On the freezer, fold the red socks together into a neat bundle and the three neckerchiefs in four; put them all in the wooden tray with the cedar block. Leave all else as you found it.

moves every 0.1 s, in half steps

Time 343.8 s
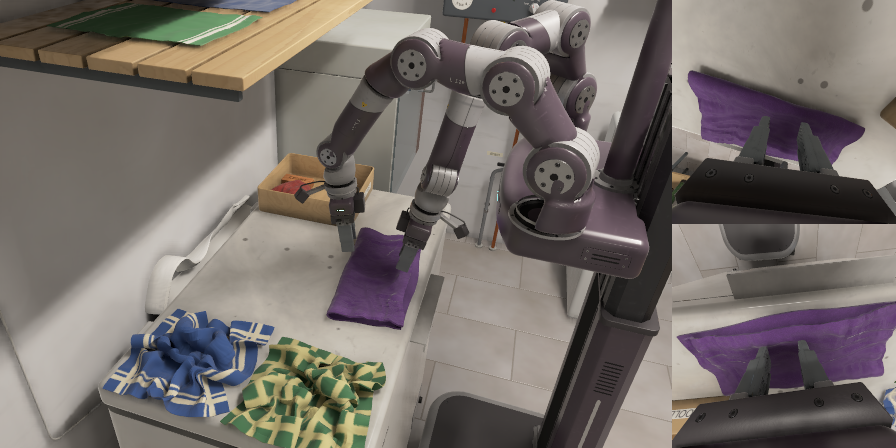C533 R541692503477597506476500403039e579571514 L510683508515599497512501599040e538570489

R499520498 L507532512503524496500
R500520500 L509538509501518497500
R502520499 L508544507499510498500
R502518499 L506552503
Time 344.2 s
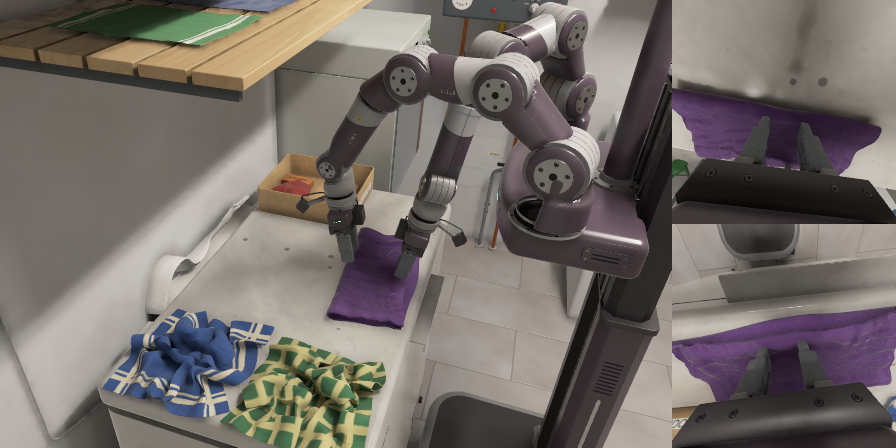C533 R541697503477597506476500403039e578576514 L511692510518598495524500597040e536578492

R500516500 L507554501
R500508500 L505534502501500502500
R503502501
hold
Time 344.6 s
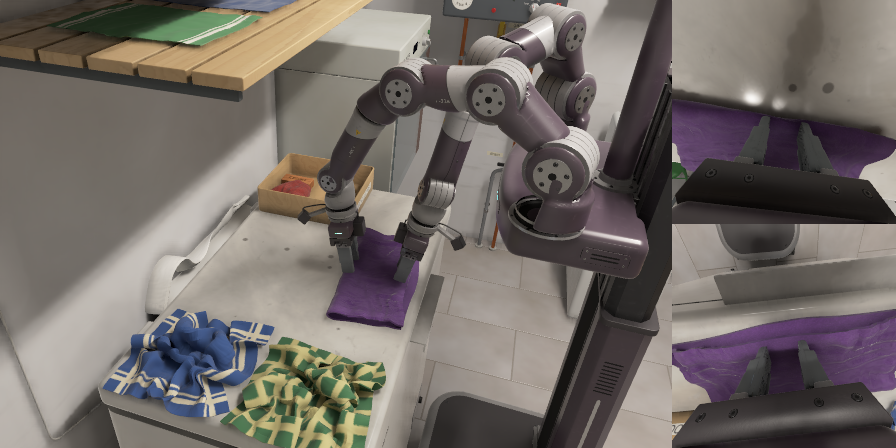C533 R541699503477597505476500403039e578578514 L512698510517598496524500597040e535584493

L504498498
hold
R500500500 L503502501
R501502502 L503504501
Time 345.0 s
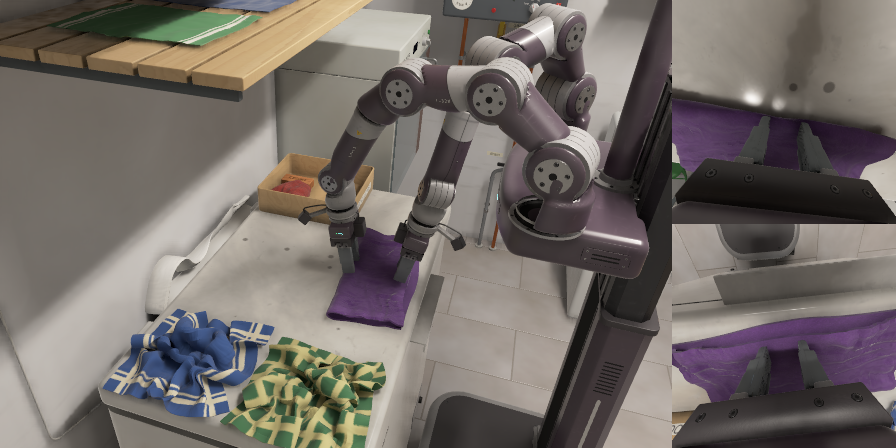C533 R540699503477597505476500403039e578579514 L512699510517598496524500597040e535584493

R501504502 L503504501
R501504502 L503504501
R502504499 L504504500
R502504499 L504506498
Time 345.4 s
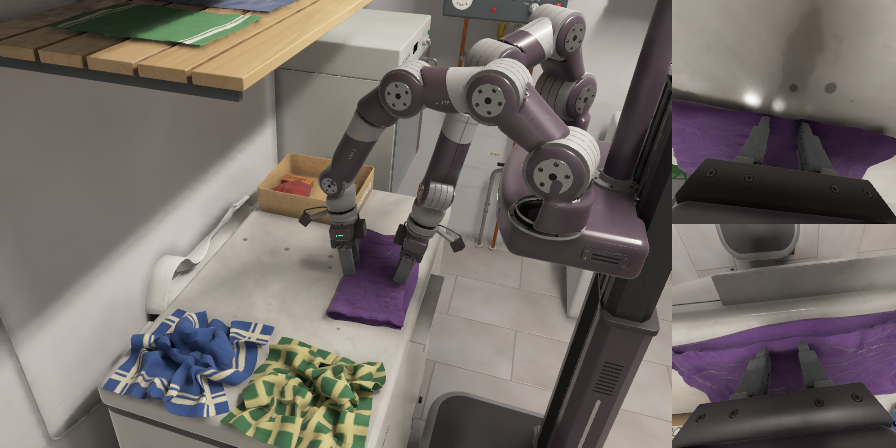C533 R540700503477597505476500403039e577580514 L512700510517598496524500597040e535585493

R500504500 L502506499
L503504501
L503504501
hold
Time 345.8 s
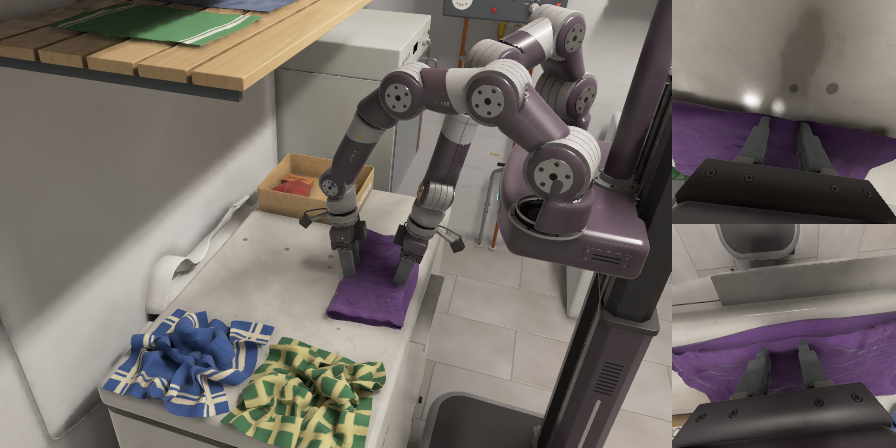C533 R540700503477597505476500403039e577580514 L512701510517598496524500597040e535586493

R501502502 L502504499
R501504502500500500492 L503504501500500500492
L503504501
hold
hold
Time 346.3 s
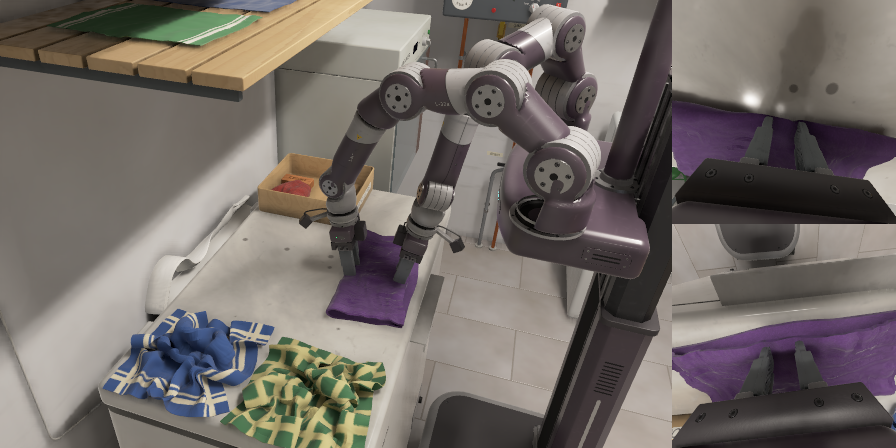C533 R540700503477597505476500403032e577580514 L512701510517598496524500597032e535586493

R501504502500500500492 L502506499500500500490
L502504499500500500490
R501504502500500500490 L502504499500500500492
hold
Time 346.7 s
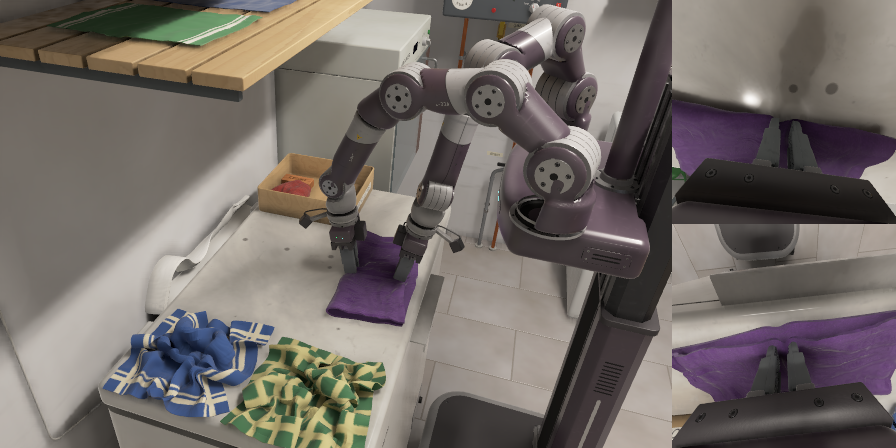C533 R540700503477597505476499403015e577580514 L512701510517598496524500597016e534586493

R503504501500500500494 L502504499500500500493
hold
R503504501502500499495 L504504498498500501495
R503504501502500499495 L504504498498500501495
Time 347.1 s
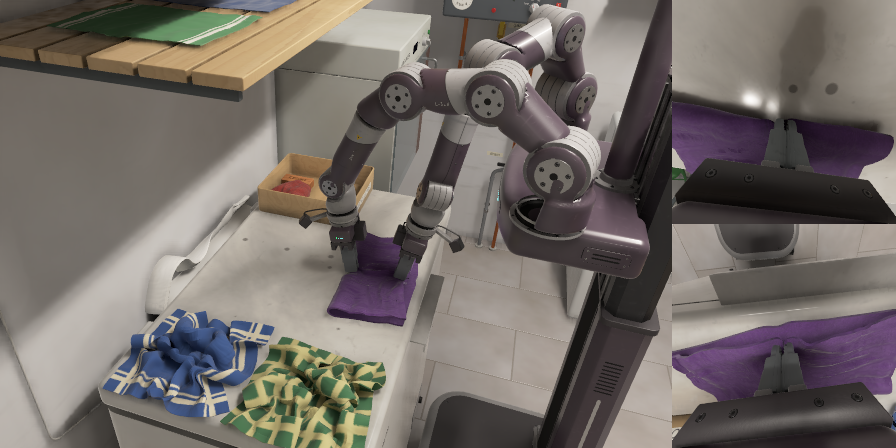C533 R540700503477597505476499403004e577580514 L512701510517598496524500597004e535586494

L502506499500500500500
hold
L504504498
R503504501500500500490 L504504498500500500490
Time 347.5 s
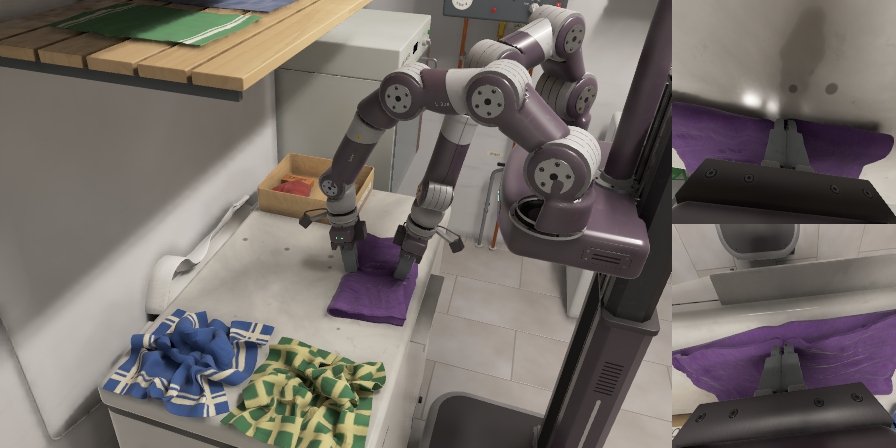C533 R540700503477597505476500403004e577580514 L512701510517598496524500597004e535586493

hold
hold
hold
hold
R503504501500500500510 L502502499500500500511
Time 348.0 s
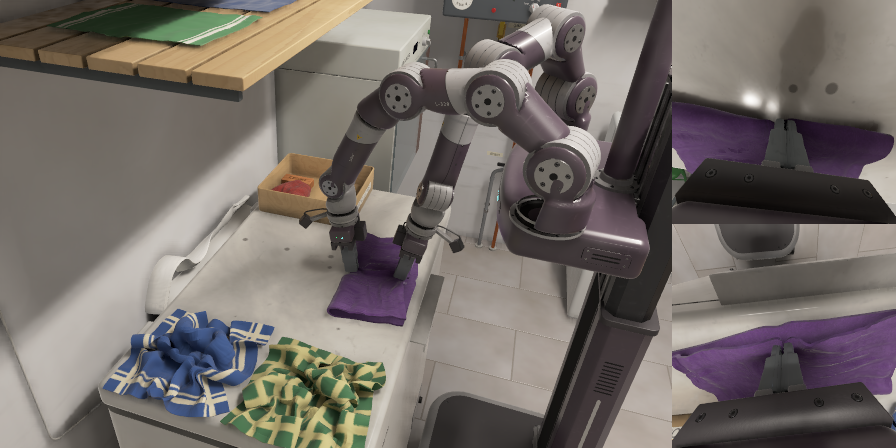C533 R540700503477597505476499403004e577580514 L512701510517598496524500597005e535586493

R503500501500500500516 L502498499500500500517
R503496501 L502492499
R503490501502500499540 L504484498499500503540
R512486498500500496540 L504480498499500507540
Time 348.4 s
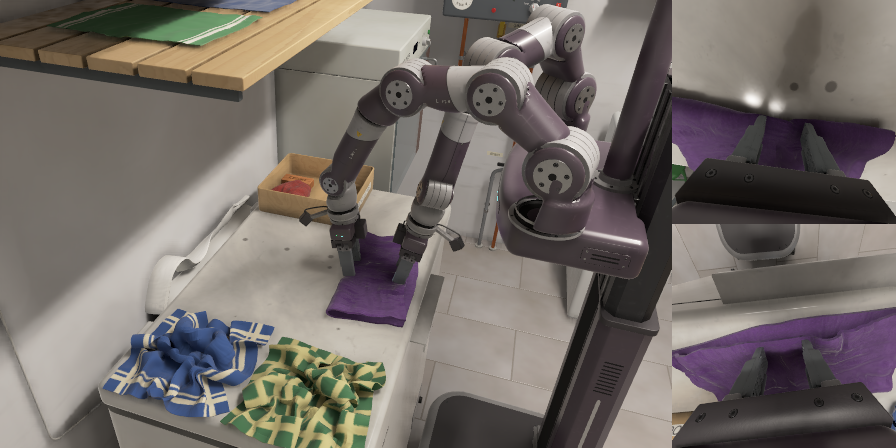C533 R540699503478597506476500403060e577579514 L512699510516599496524500597061e535584493

R523486496499502489513 L506480499501500511512
R527490494498502488500 L508484498502500512500
R525498495498500488500 L506492499504500511500
R515504498498500492500 L504500500502500508500
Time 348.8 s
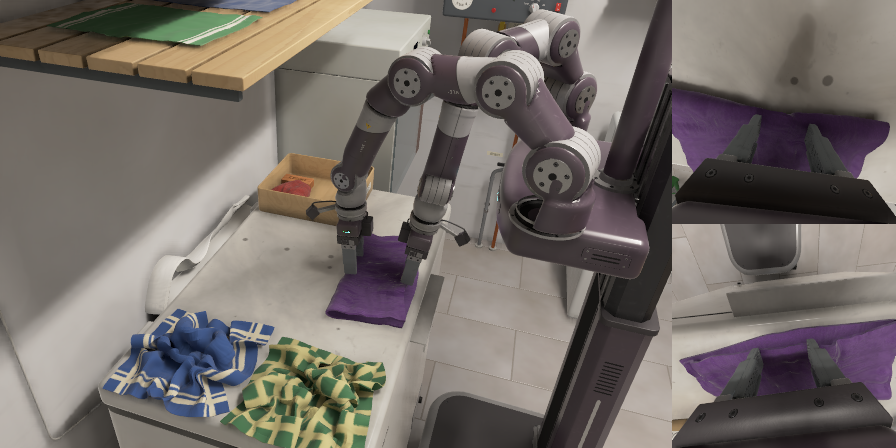C533 R545698502486599504475501403062e573575511 L514697509507600498524500597062e538579493

R507508501 L502506499
R503512501 L502514499
R503512501 L503518501
R503508501 L501512502
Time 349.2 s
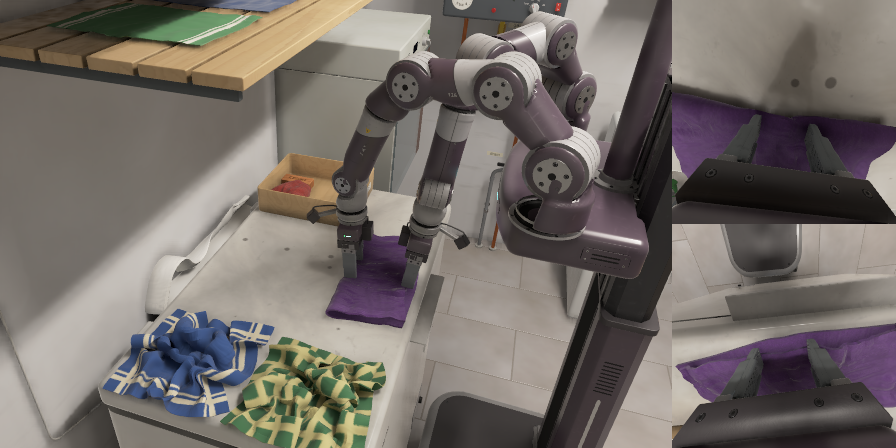C533 R545700502487599504475500403062e572577511 L513700509507600498524500597062e538581493

hold
hold
hold
L503500501
R501502502 L503502501
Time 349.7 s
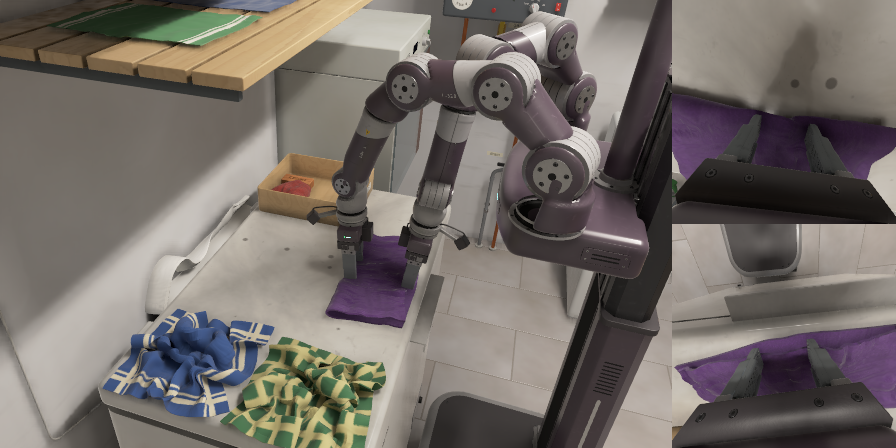C533 R545700502487599504475500403062e572577511 L513700509507600498524500597062e538581493

R501504502 L502504499
R502504499 L502506499
R502504499 L504506500
L504506500
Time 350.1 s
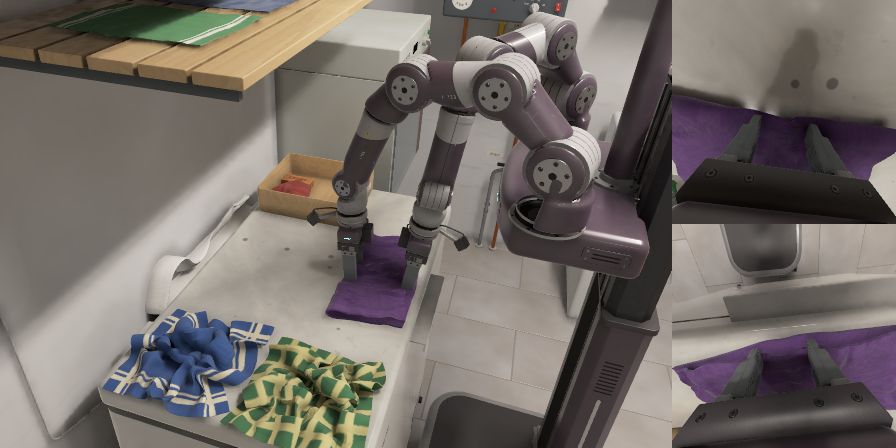C533 R545701502486599504475500403062e572578511 L514701509506600498524500597062e537582493

hold
R501504502
hold
L502506499
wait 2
R501506502500500500495 L504506498500500500495
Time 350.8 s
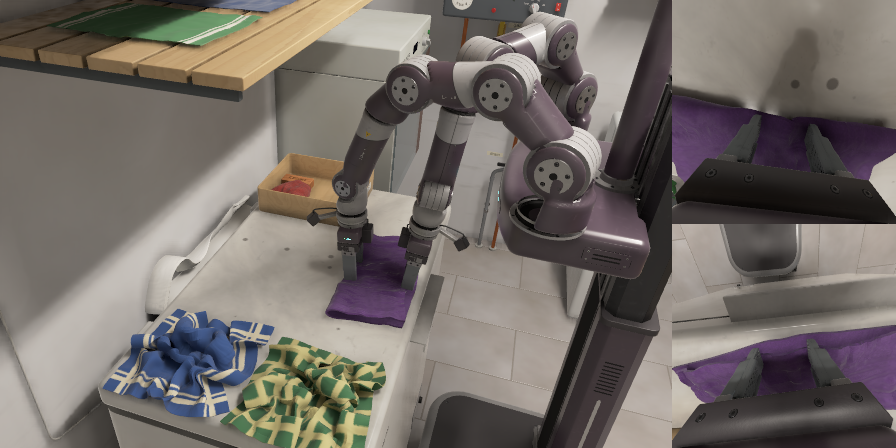C533 R545701502486599504475500403061e572578511 L513701509506600498524500597060e537582493

hold
R503504501
R501504502502500499497
R501504502502500499490
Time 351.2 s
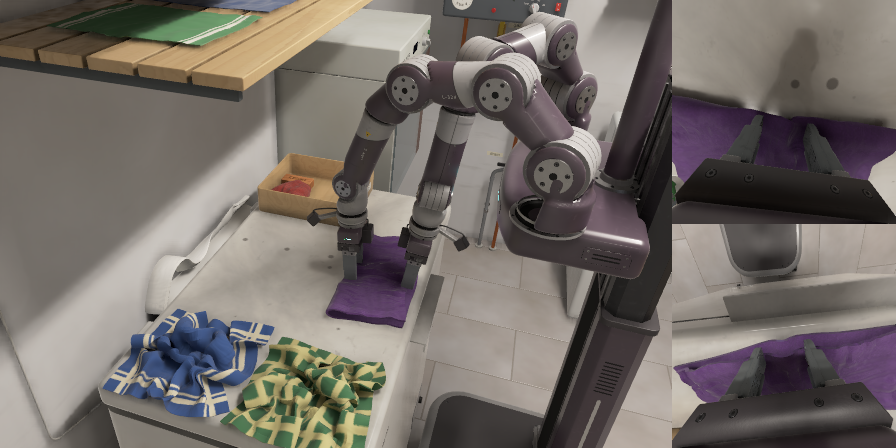C533 R545701502486599504475500403047e572578511 L513701509506600499524500597057e537582493

R503504501500500500500
R503504501500500500504 L503506501497498499494
hold
L504504498500500500500
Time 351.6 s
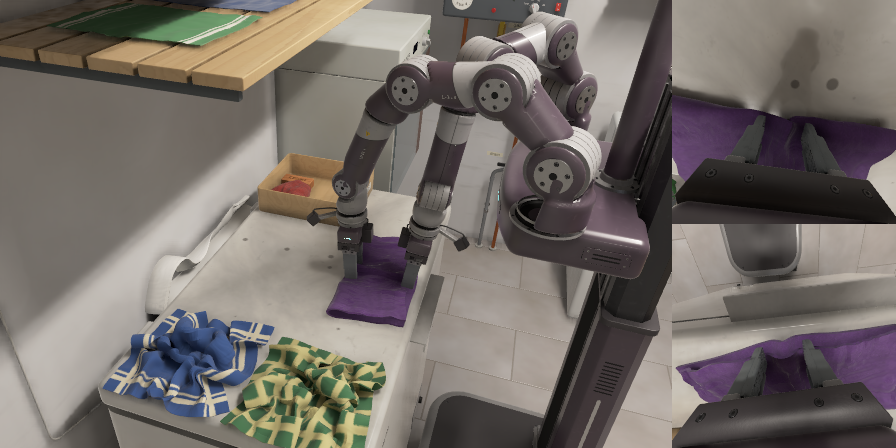C533 R545701502486599504475500403051e572578511 L514701510507600498524500597051e537582494

hold
R503506501500500500495 L504506498500500500495
hold
R503504501
hold
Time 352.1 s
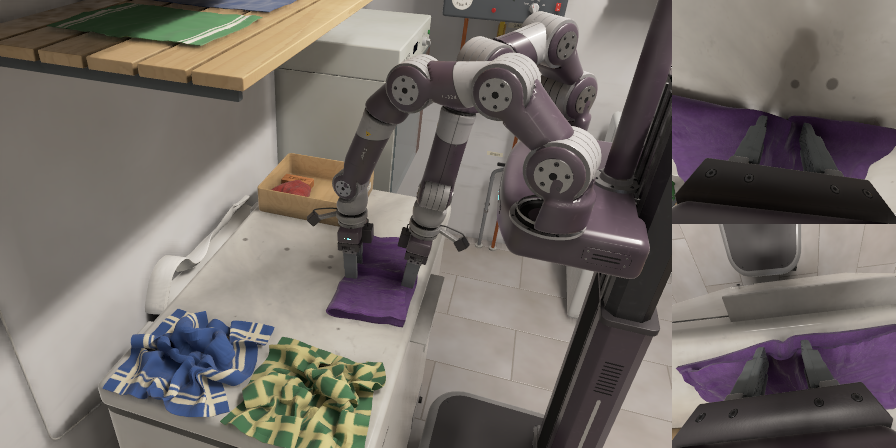C533 R545701502486599504475500403047e572578511 L514701510506600499524500597047e537582493

R503506501499500498495 L504506498499500498494
hold
R503504501502500499497
hold
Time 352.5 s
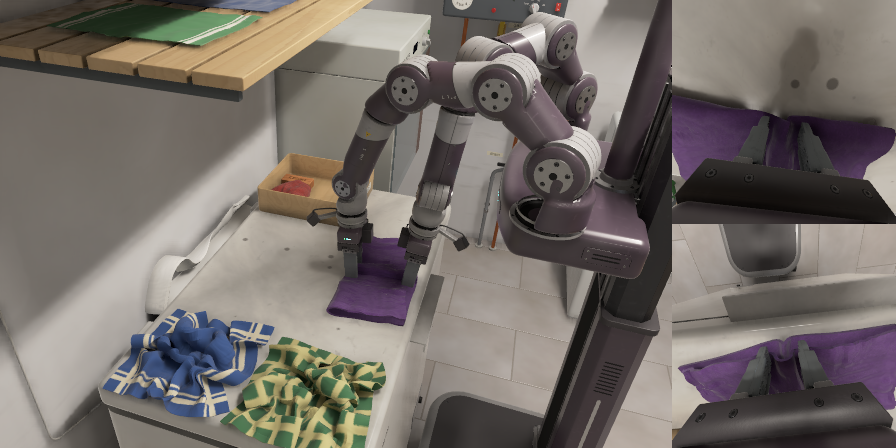C533 R545701502486599504475500403039e572578511 L514701510507600499524500597041e537582493

R503506501500500500497 L502506499498500501495
hold
hold
hold
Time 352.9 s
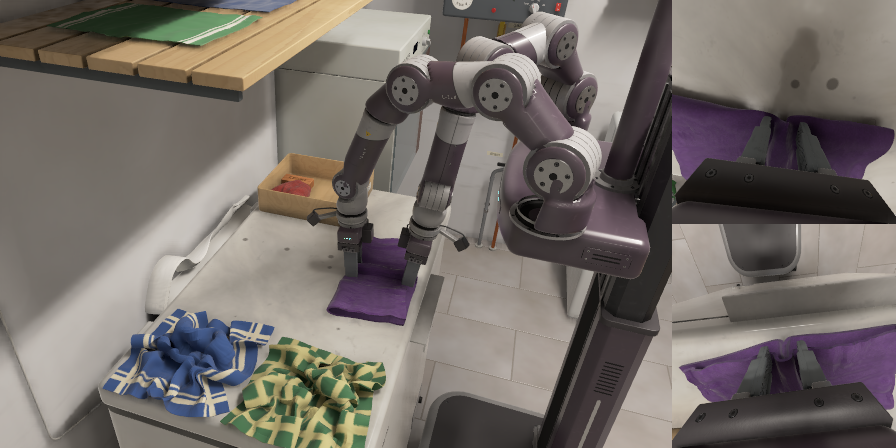C533 R545701502486599504475500403036e572578511 L514701510506600498524500597037e537582494

R501504502500500500494 L504504498500500500494
hold
L504506498
R503506501
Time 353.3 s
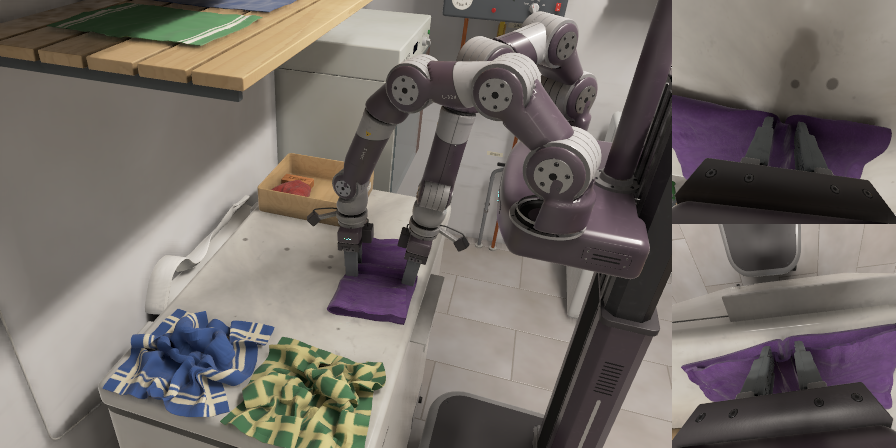C533 R545701502486599504475500403031e572578511 L514701510506600498524500597031e537582493

R503506501502498499495 L504506498499500498494
hold
R503504501499500498500
hold
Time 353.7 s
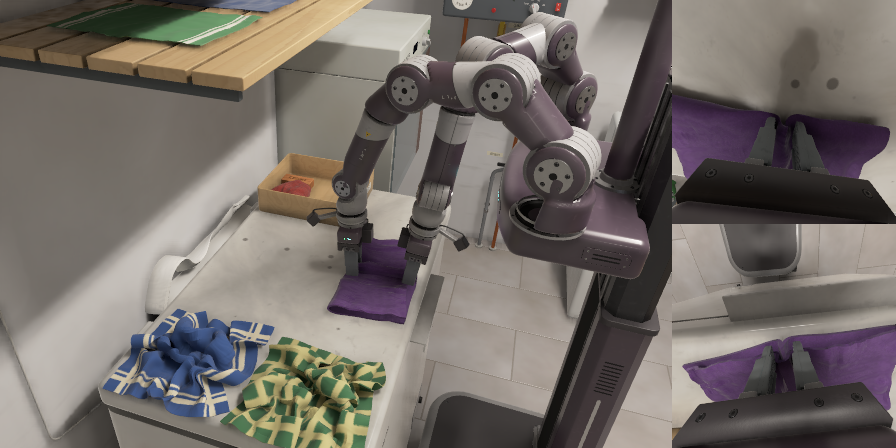C533 R545701502487599503475500403026e572578511 L514701509507600498524500597026e537582493

R501506502500500500494 L502506499498500501494
hold
L502506499500500500500
hold
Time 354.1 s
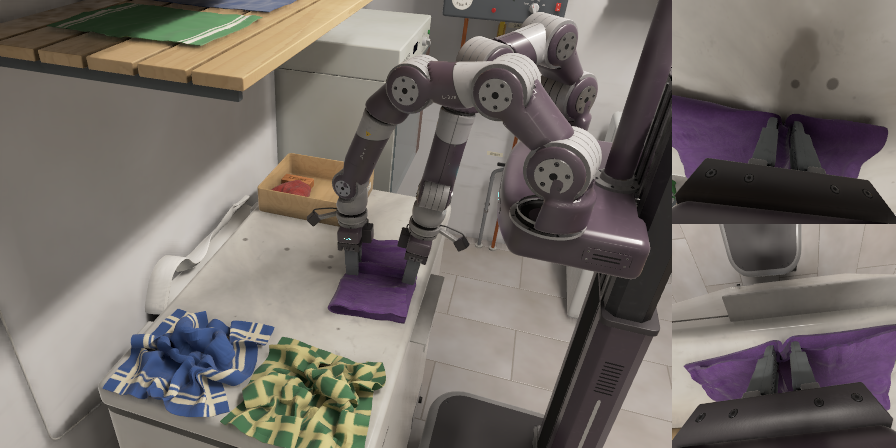C533 R545701502486599504476500403021e572578511 L514701509507600498524500597021e537582493

R503504501500500500494 L502506499500500500494
hold
hold
hold
R503506501500500500493 L504506498500500500493
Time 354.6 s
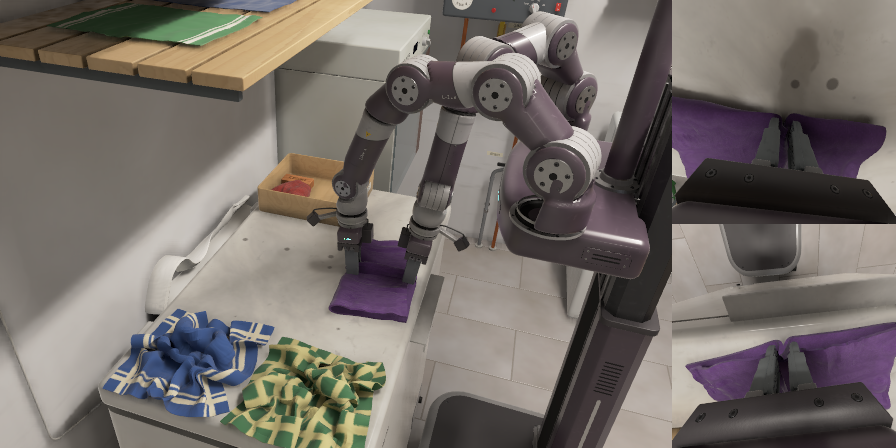C533 R545701502486599504476500403017e572578511 L514701510507600498524500597017e537582493

hold
hold
hold
R503504501501500497493 L502506499497500499495
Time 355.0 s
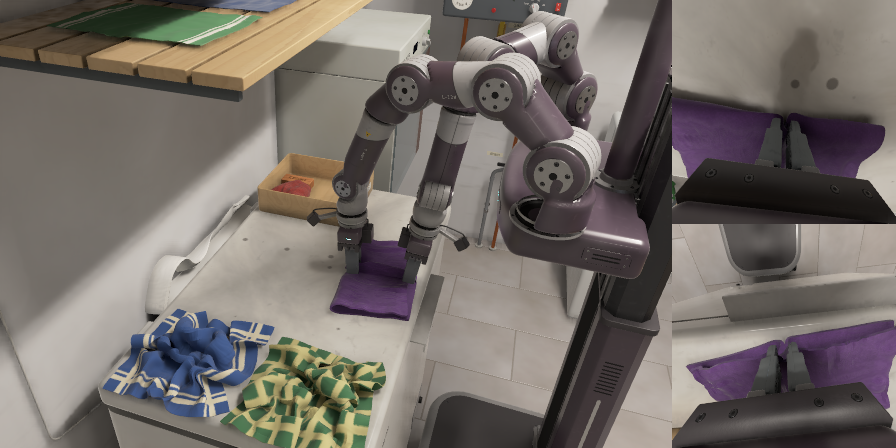C533 R545701502486599504475500403013e572578511 L514701509507600499524500597011e537582493

hold
R503506501500500500494 L502506499500500500495
R503506501500500500494 L502506499500500500495
R503506501500500500494 L502504499500500500495
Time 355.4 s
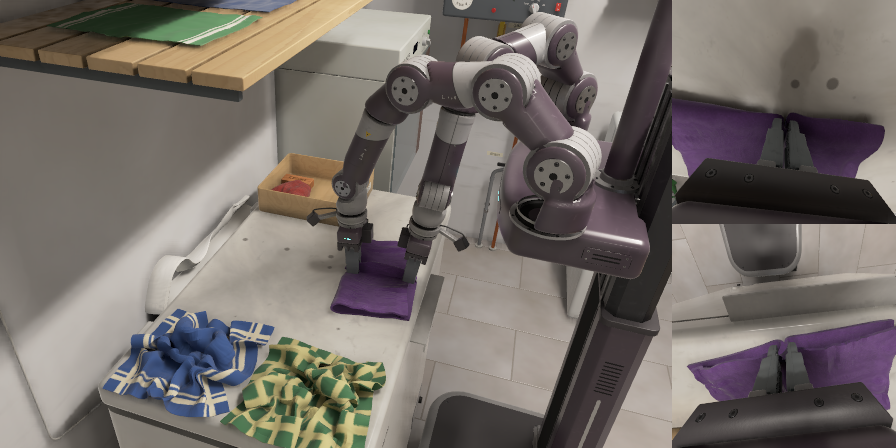C533 R545701502486599504475500403013e572578511 L514701509507600498524500597010e537582493

hold
hold
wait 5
R501486502499498498500 L502488499498498501500
R501468502 L502468499
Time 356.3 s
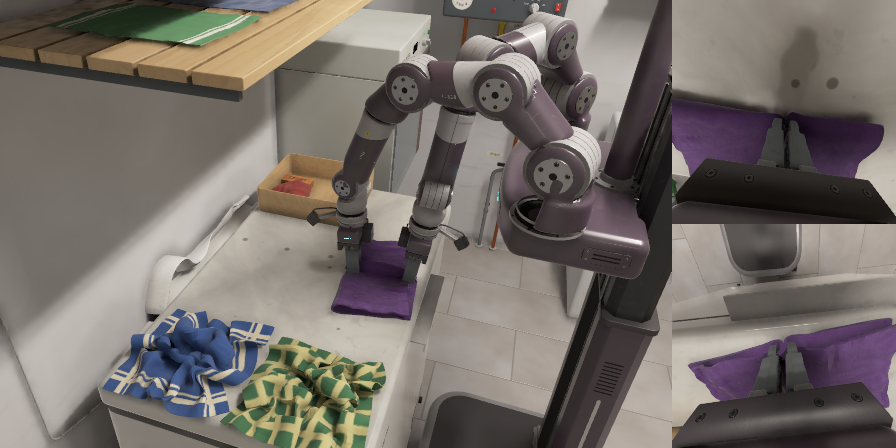C533 R545700502486599503476500403011e572577511 L514700509507600498524500597009e537581493

R502458504500496500494 L503456501499496498500
R504452503500496500494 L504452503
R504448503500496500495 L503450501499496498500
R503450505500496500500 L503450501499494498500
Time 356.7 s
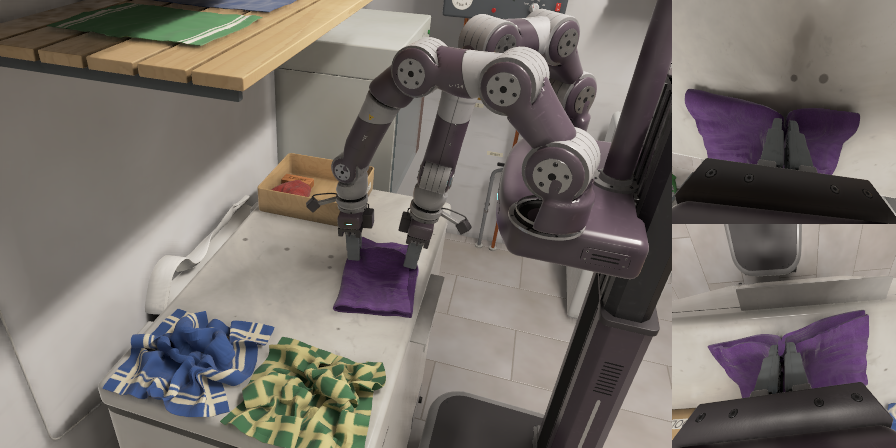C533 R545690503486599503479500402010e573567512 L514690510508600498522500598009e540573492

R502448508500490500500 L503448501499490498500
R504448511499484498500 L503446501499484498500
R507444517499482498500 L504444500499480498500
R508444523500480500500 L504442500499478498500
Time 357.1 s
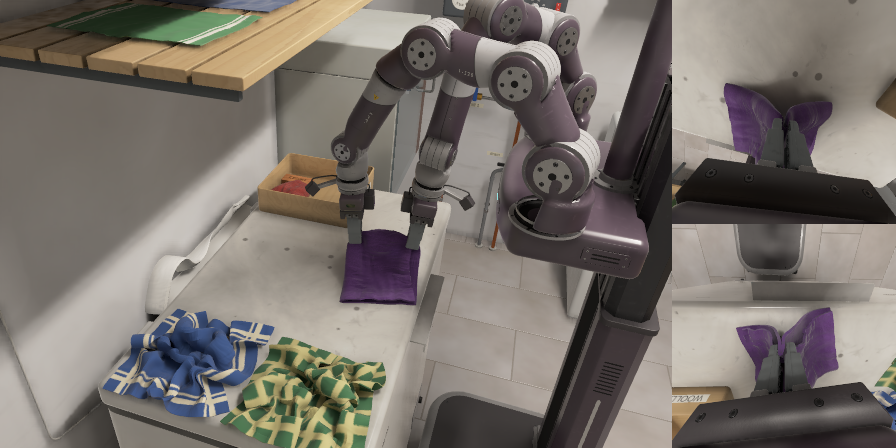C533 R545678505487599501489499401010e574555516 L514678509509600499511500599009e543564489

R508446527502478499500 L504442500499476498500
R508450530502476499500 L508448498499476498500
R508458530500476500500 L508458498499476498500
R507466528500476500500 L507464501499476498500
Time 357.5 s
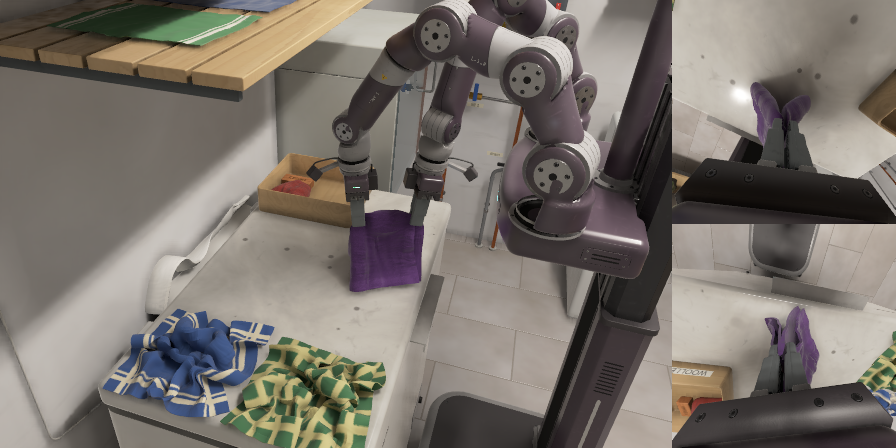C533 R547667511486599498507499400010e578545522 L515667509510600501493500600009e547556486

R504470528503476501500 L507470501500476500500
R504474528503476501500 L509474500500474500500
R505476525502474499500 L512476500500474500500
R503478526500474500500 L512476500501474502500
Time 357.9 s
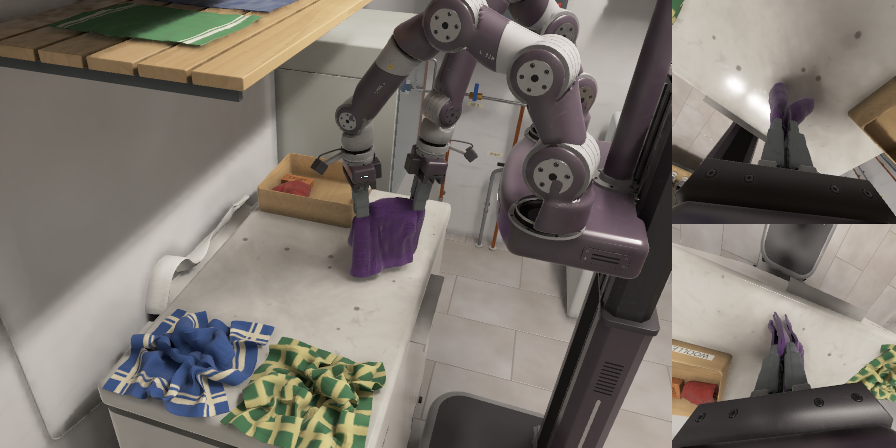C533 R547661517487599497525500403010e581540528 L516661509510600503475500597009e550552484

R504480528501474502500 L512480500501474502500
R504480528501474502500 L514482501502474499500
R503482526502474499500 L514482501502474499500
R501484527502474499500 L514484501500474500500
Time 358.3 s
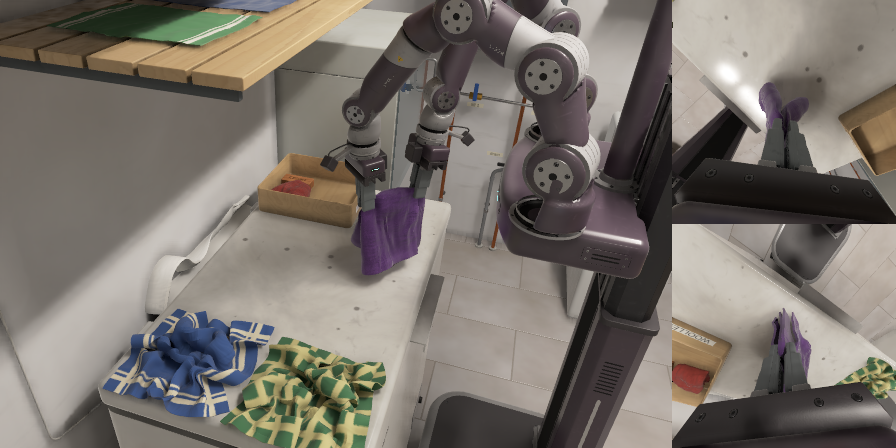C533 R548657523487599495543501410009e584536533 L519657509508599506456498590009e554548482

R500486525503474501500 L514484501501474502500
R500488525501474502500 L516486500501474502500
R499488523501474502500 L514486501500474500500
R499488523503476501500 L514488501502474499500
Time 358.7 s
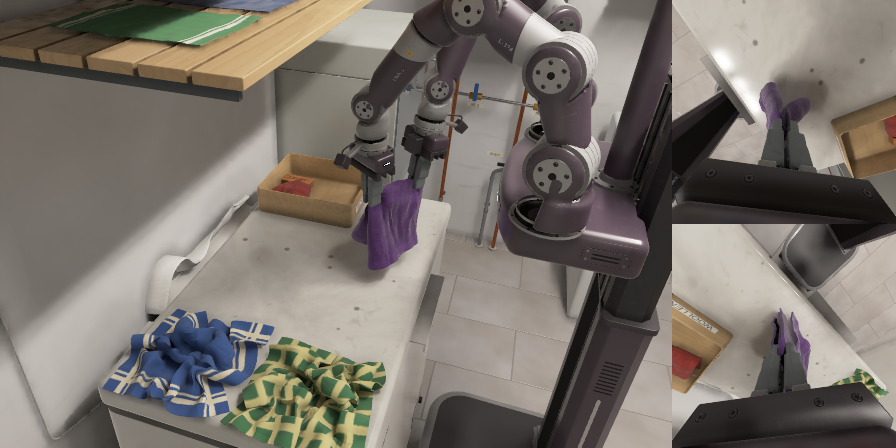C533 R547654529488599493560502420009e586535538 L522654510506600508440498580009e557545480

R496488523503476501500 L514488501503474501500
R495488521501476502500 L516488500501476502500
R497490520501476502500 L516488500501476502500
R496490518504476503500 L516490500503476501500
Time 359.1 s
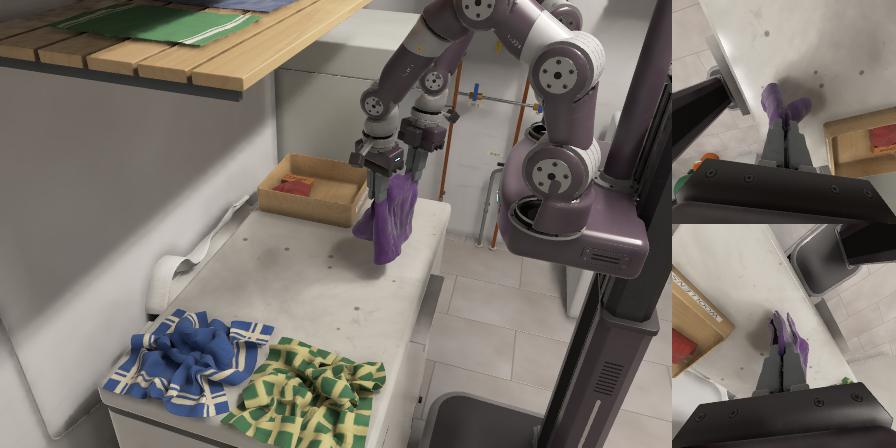C533 R546652534488599492574503433008e587534541 L525652510503599510426496567009e561542479

R495492516504478503500 L514490501503476501500
R495492516503478501500 L514490501501478502500
R497492515503480501500 L514492501501480502500
R496492514502480504500 L514492501503480501500
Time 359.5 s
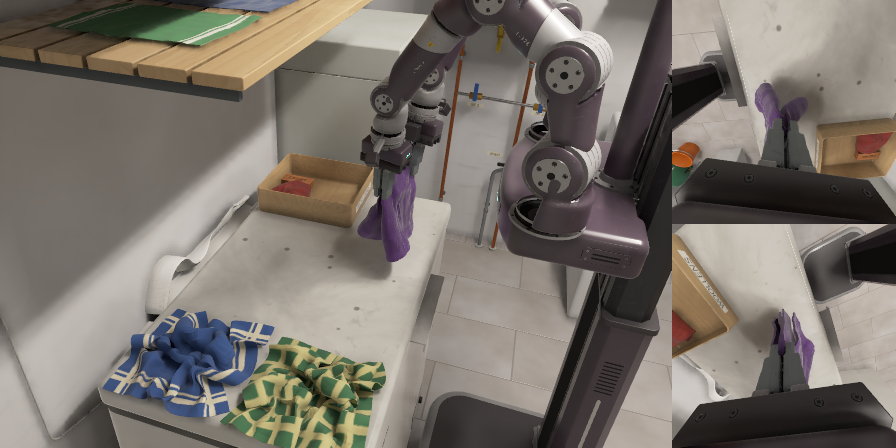C533 R545650538488599492584505446008e588533543 L527650510500599512416494554009e564540478

R495494512502480504500 L515494503503478501500
R495494512503480501500 L514494504501480502500
R495494512503482501500 L514494501501482502500
R496496509501484502500 L512494500503482501500
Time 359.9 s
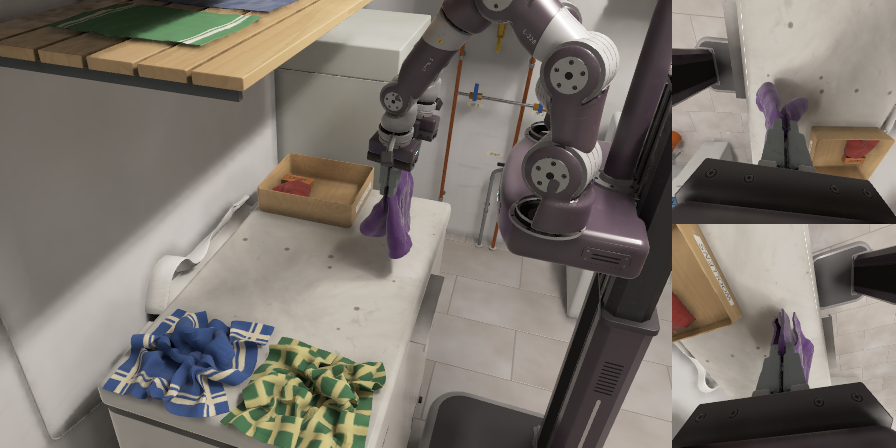C533 R543649540488599492591507459008e588533545 L530649511497599513409492541009e567538477

R498496508501484502500 L510494501503484501500
R498496508501486502500 L510496501501486502500
R497498504501492502500 L507498501
L504498500
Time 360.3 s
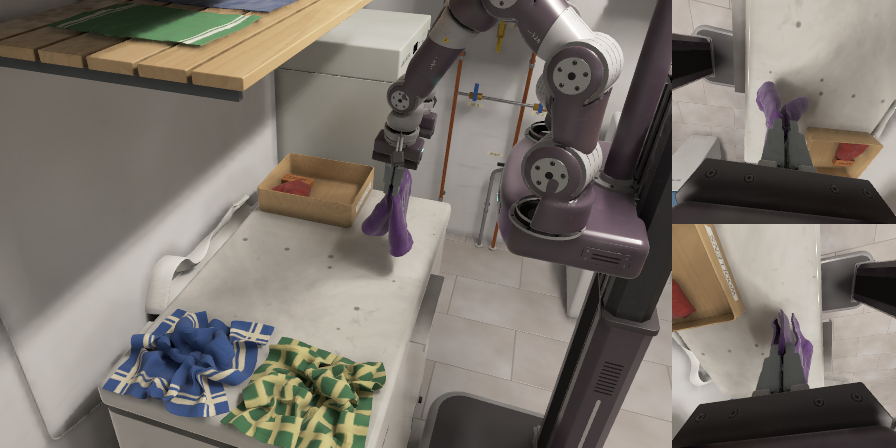C533 R542648542488599491594508468008e588533546 L532648511495599514406491532009e569537476

R502498499
hold
L502498499500498500500
hold
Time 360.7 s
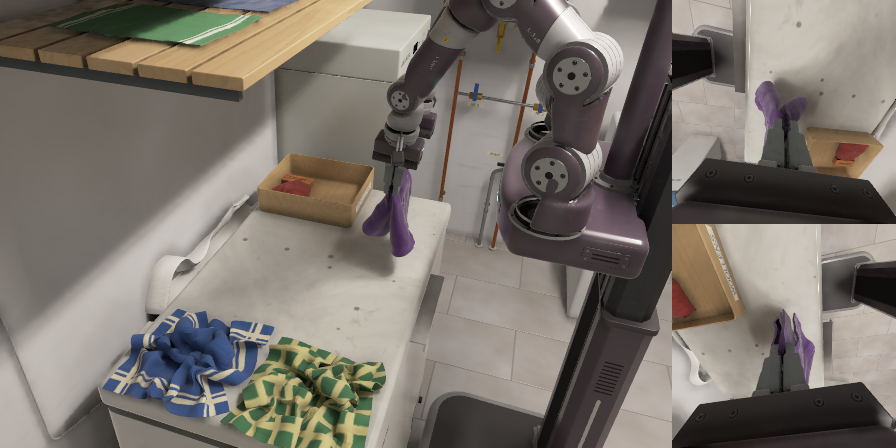C533 R542648542488599491594509468008e588533546 L532648511495599514406491532009e569537476

hold
hold
hold
hold
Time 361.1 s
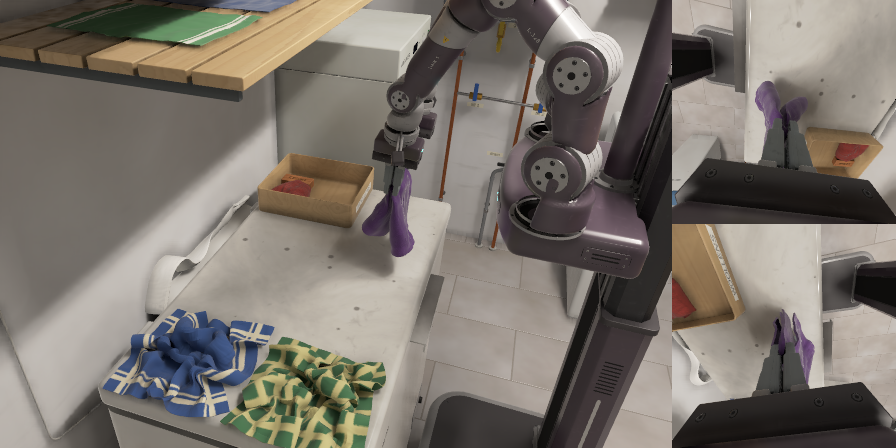C533 R542648542488599491594509468008e588533546 L532648511495599514406491532009e569537476

Re504502500 L502496499e504504495
Re511508499 Le510508492
R502496499e518512499 Le513512491
Re522516499 Le514516488
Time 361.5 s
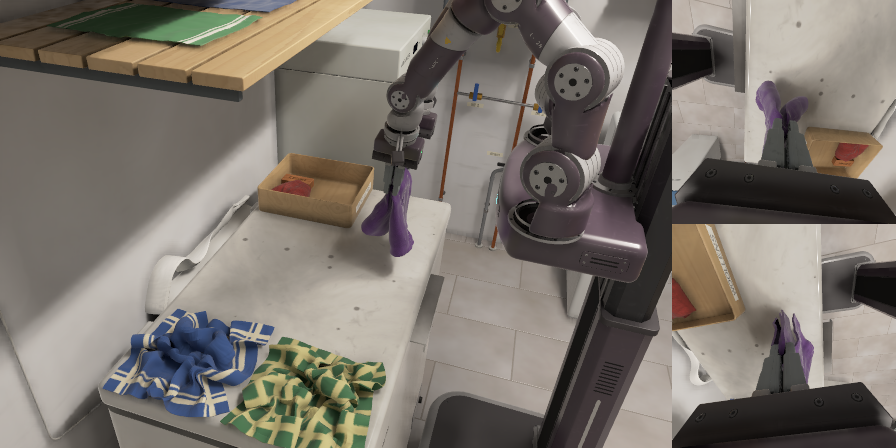C533 R542648542488599491594509468008e590535545 L532648511495599514406491532009e571539475

Re525520500 Le516518487
Re525522500 Le517522486
Re525522500 Le516522487
Re522524499 Le516522487
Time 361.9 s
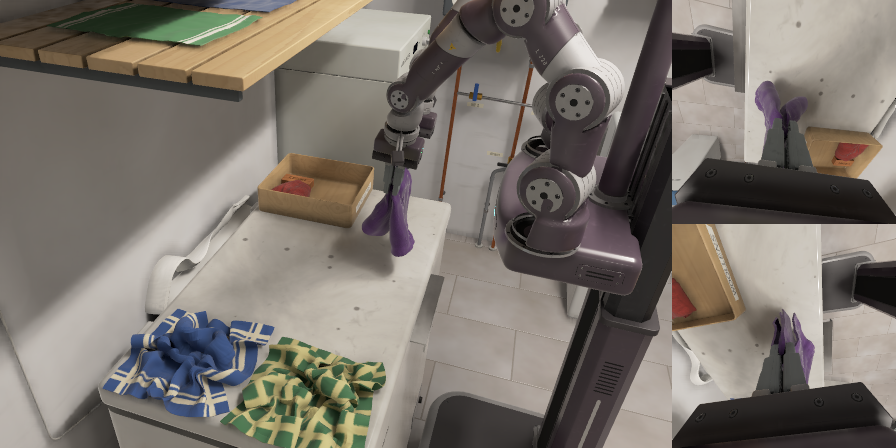C533 R542648542488599491594509468008e595539545 L532648511495599514406491532009e574544472

Re522524499 Le514522488
R502500499e521524500 Le515522490
Re521526500 Le515524490
Re521526500 Le515526490
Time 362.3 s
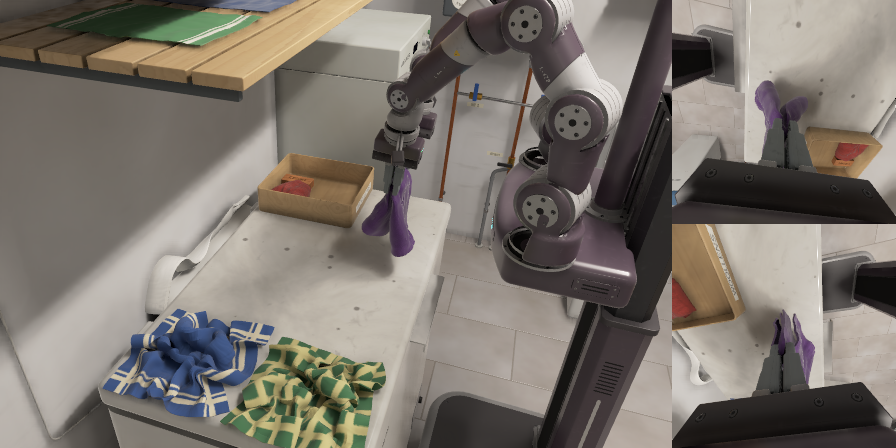C533 R542648542488599491594509468008e600545545 L532648511495599514406491532009e578549469

Re521526500 L502500499e513526491
Re516522500 L502500499e510520492
R502500499 Le506514494
R502500499
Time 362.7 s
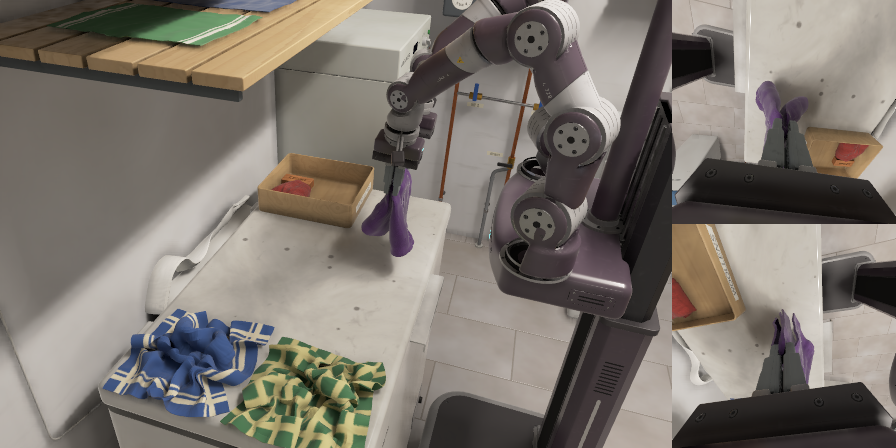C533 R542648542488599491594509468008e604549545 L532648511495599514406491532009e580553468

hold
hold
hold
hold
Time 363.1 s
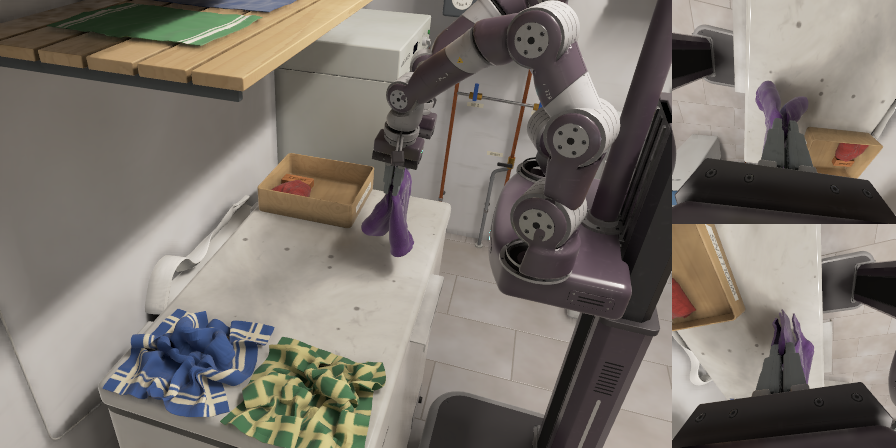C533 R542648542488599491594509468008e604549545 L532648511495599514406491532009e580553468

B500499500
B500491500
B500478500
B500464500
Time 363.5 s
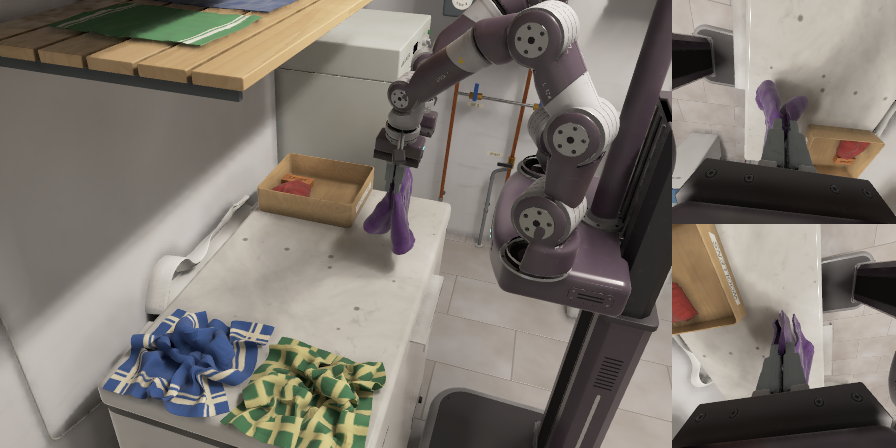C533 R544648546488599492594509468008e606549549 L534648516496599515406491532009e582553472

B500453500
B500445500
B500442500
B500443500
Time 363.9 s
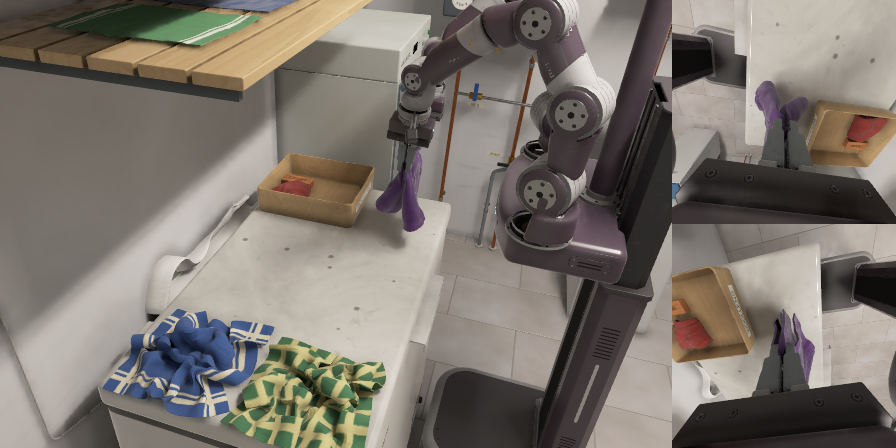C533 R553648571488599491594509467008e614549571 L543648541495599514406491532009e590553493

B500449500
B500458500
B500470500
B500484500
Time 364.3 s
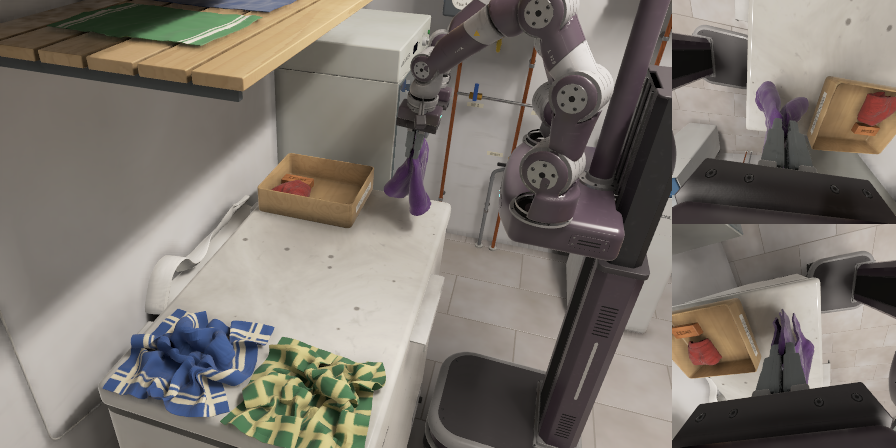C533 R559648587488599491594509467008e620549588 L549648557495599513406491532009e596553511

hold
hold
hold
hold
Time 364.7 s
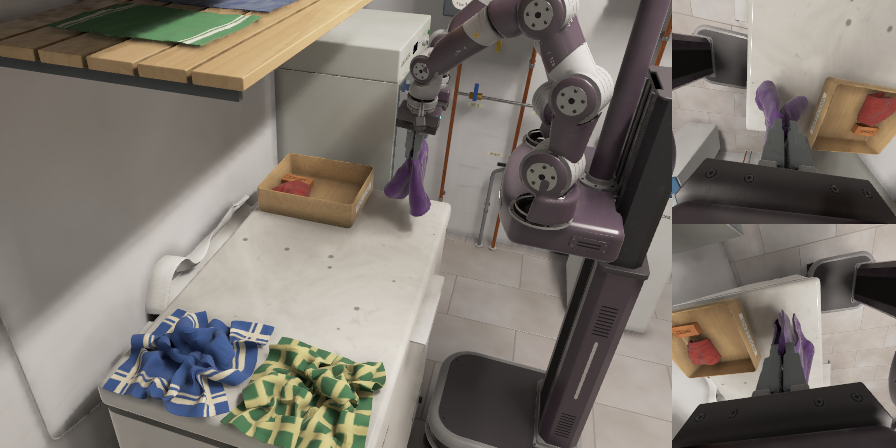C533 R558648586488599492594509468008e621549590 L548648555496599514406491532009e597553512

hold
hold
hold
hold
